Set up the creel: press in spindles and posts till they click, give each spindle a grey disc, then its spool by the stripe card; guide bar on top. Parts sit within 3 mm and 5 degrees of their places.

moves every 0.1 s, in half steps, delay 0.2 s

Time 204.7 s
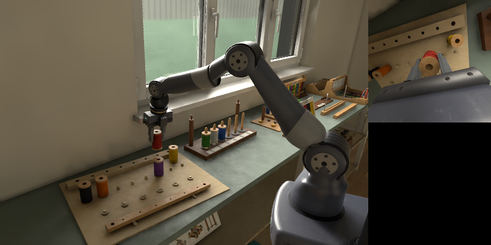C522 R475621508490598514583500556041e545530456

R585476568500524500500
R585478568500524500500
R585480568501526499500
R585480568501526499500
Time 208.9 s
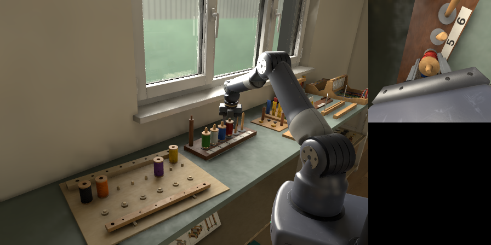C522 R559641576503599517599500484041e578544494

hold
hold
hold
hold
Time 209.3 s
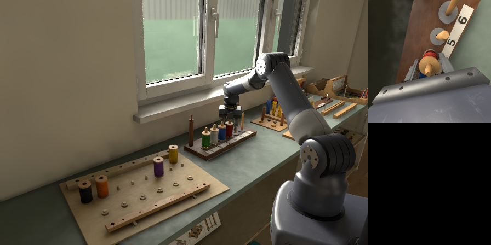C522 R559642576503598517599499484049e577544494

hold
R500480497
R499462493
R499450490
R499448490
R495444486500498500500
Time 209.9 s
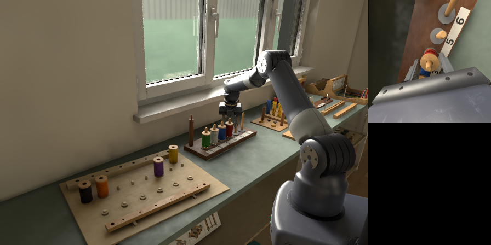C522 R559636575503598518599500484049e578541492

R485444478501494501500
R464444462501488501500
R444448449503484500500
R430454437503480500500
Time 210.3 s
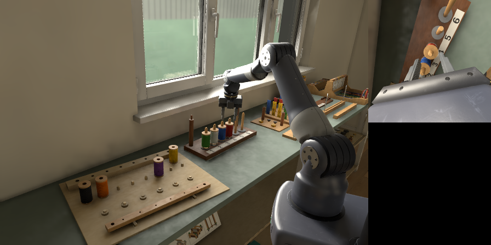C522 R555624570502598518599500489049e578533485

R424464434503478500500
R423470432503478500500
R420474432503476500500
R420478432503472500500
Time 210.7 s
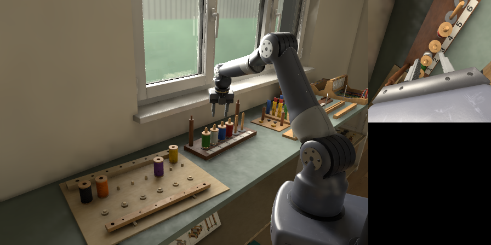C522 R538616556499598521600500505049e573525474

R420482432503472500508
R419486431504470502500
R417488432504470502500
R417490432504468502500
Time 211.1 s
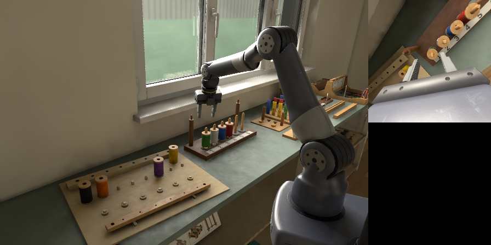C522 R520612542494597523597500526057e568520465

R416490431503466503500
R416492431503466503500
R416494431503466503500
R415496429503466503500
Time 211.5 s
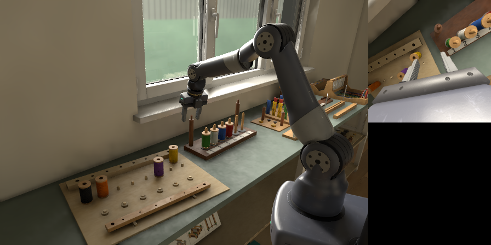C522 R501610527487596524587499549057e563519458

R416498431504466504500
R416500431504464504500
R419500431504464504500
R417502429501466504500
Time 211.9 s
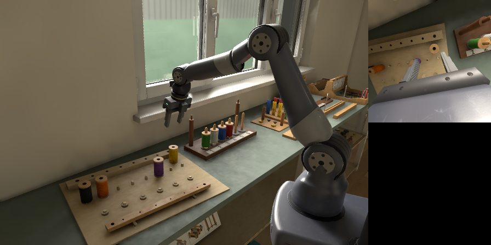C522 R482610512479595522571499570057e557519452

R415502429501466504500
R416506431503466506500
R419506431503466506500
R419508431501468504500
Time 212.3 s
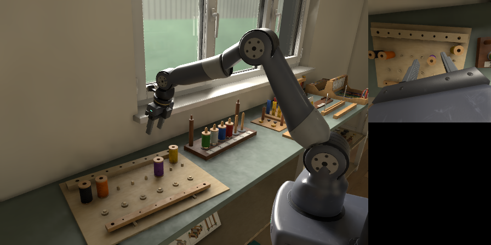C522 R463611497471594518551499586057e549523448

R417510429501468504500
R417512429501468504500
R420514432500470506500
R420518432500472506500
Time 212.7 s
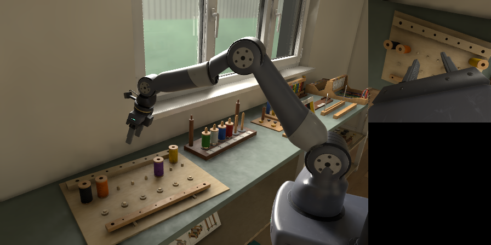C522 R445613481465593511528499596057e539530445

R419520431500472506500
R422524431500474506500
R424528434501476504500
R424534437501478504500
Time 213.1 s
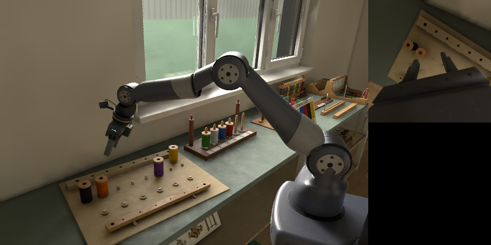C522 R427618466461592503507500600057e528541441

R427542440498482504500
R444552451498484504500
R461554468500488503500
R481544485500492503500
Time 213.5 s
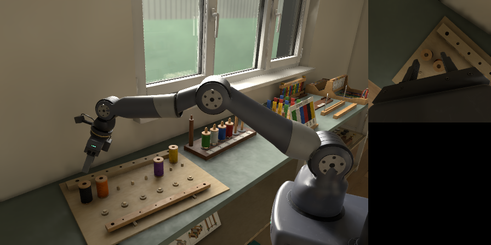C522 R411628454459591497493500600057e517558437

R494534497
R501516501
hold
hold
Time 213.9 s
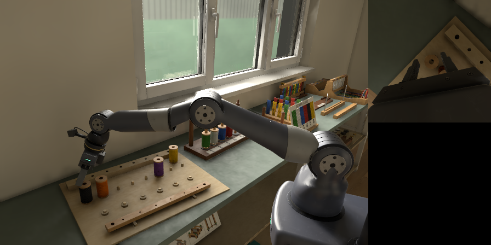C522 R408636451458591496489500599057e514565437

hold
hold
R506498503
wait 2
R503498503
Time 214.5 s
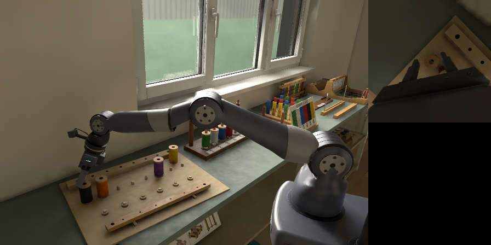C522 R409636452458591496489500599057e515565437

hold
hold
R500512500
R500530500
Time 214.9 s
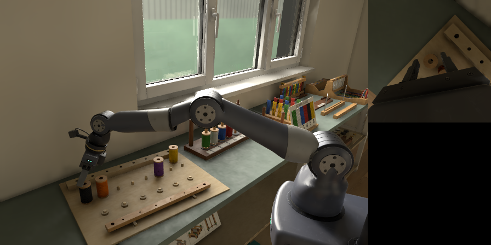C522 R409636452458591496489500599057e515565437

R500542500
R500542500
R503540500
R501532501500500500460
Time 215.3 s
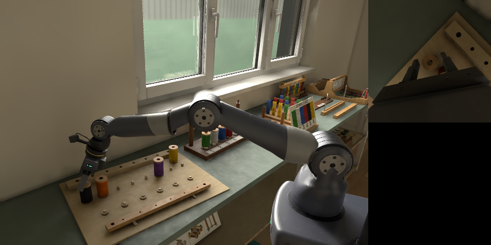C522 R408643452458591496489500599057e513569437

R501518501500500500460
R503506500500500500460
R503498500500500500460
R503498500500500500490
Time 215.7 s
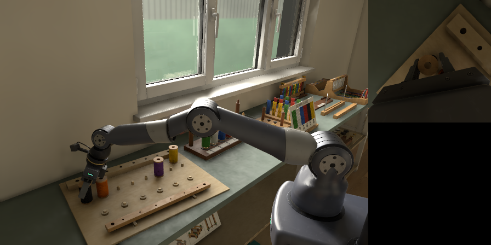C522 R408649452458591496489500599042e513572438

R501498501500500500490
R503496500500500500490
R503484500
R501468501
R501446501
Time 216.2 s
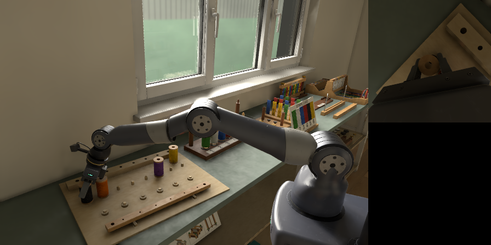C522 R409649452458591496489500599042e513571437

R503428500500502500500
R506414503500506500500
R511406509500510500500
R522404518500516500500
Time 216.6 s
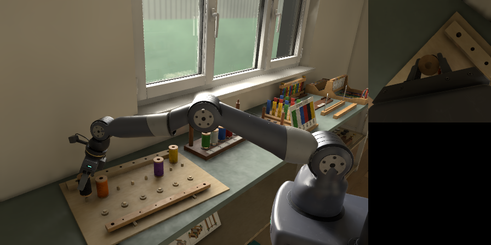C522 R408637452458591496490499600042e515564437

R536404529500520500500
R548410543500524500500
R559422552500524500500
R566434556500526500500
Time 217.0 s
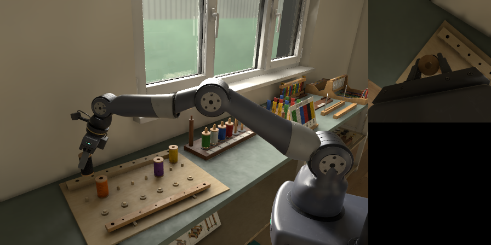C522 R414616457458591502503499600042e522549437

R573442563500528500500
R576452566500530500500
R577460568500532500500
R581466569500532500500
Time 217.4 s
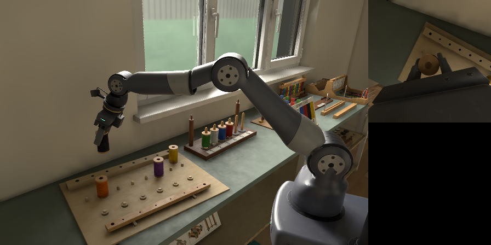C522 R429603470459591510524500597042e534533440

R583472571500532500500
R584476572500534500500
R584480572501536499500
R584482572501538499500
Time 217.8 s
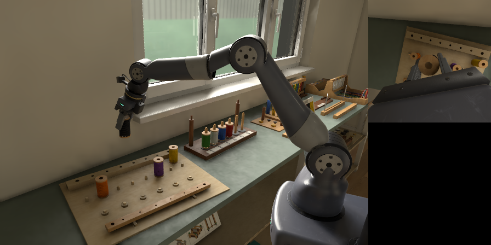C522 R446596485462590520547500588042e546523442

R583484568499536499500
R583486568500536500500
R581490569500536500500
R581492569500536500500
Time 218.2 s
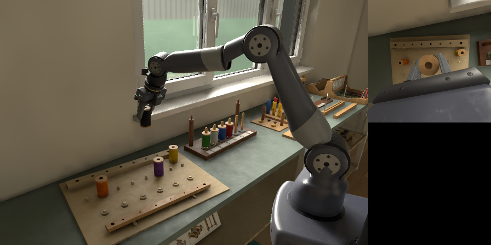C522 R464593500470591529569500572042e555517444

R581492566501536499500
R580496565501536499500
R581496566500538500500
R583498565500538500500
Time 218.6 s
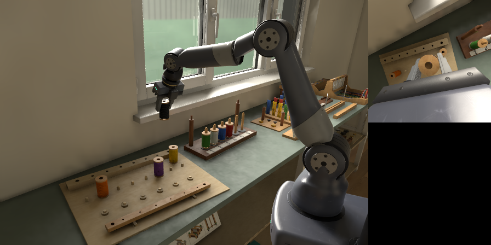C522 R481591515479591537586499551042e561515447

R580498565500536500500
R581500566500536500500
R584502566500536500500
R584504566501536499500
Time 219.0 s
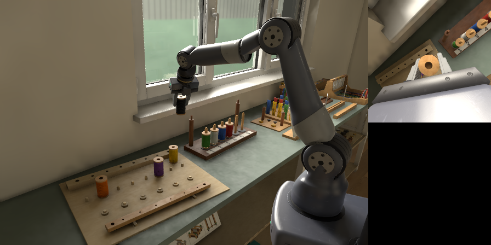C522 R499591529490591541597500524042e566514451

R584504566501536499500
R584506566500536500500
R587506569500536500500
R585508568501534499500
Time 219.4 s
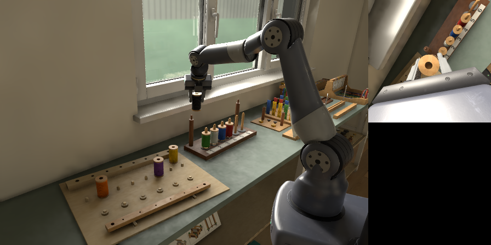C522 R517592544502591542600500497042e569516458

R585510568501532499500
R584512566500532500500
R584514566500532500500
R586518565500528500500
